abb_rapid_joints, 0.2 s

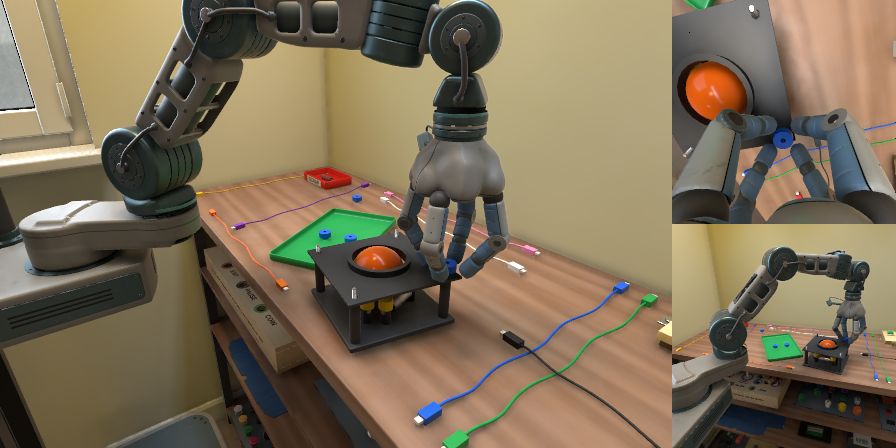R joints 32 23 36 68 1 76 12, 465 -476 97, 0 0 -100, 37 -93 0, 31, tips 0 -25 158, 25 0 157, 0 25 157, -25 0 157. Torso joints 573. Base. Camera 95 -787 345, 50 78 -38, 83 -55 -3
MoveAbsJ [32.2,23.1,36.1,68.3,0.9,75.6,12.3], vmax, fine, tool0;
g_MoveTo 31.2;
Set_thumb [0.0,-25.3,157.7];
Set_index [24.8,0.0,156.9];
Set_middle [0.0,24.8,157.1];
Set_ring [-25.5,0.0,157.4];
Set_torso [572.6];
Set_base [0.0,0.0,0.0];

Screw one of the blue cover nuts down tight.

MoveAbsJ [35.4,19.3,35.0,70.1,-0.1,74.9,-13.9], vmax, fine, tool0;
g_MoveTo 31.5;
Set_index [25.4,0.0,157.4];
Set_middle [0.0,25.2,156.9];
Set_ring [-25.8,0.0,157.4];
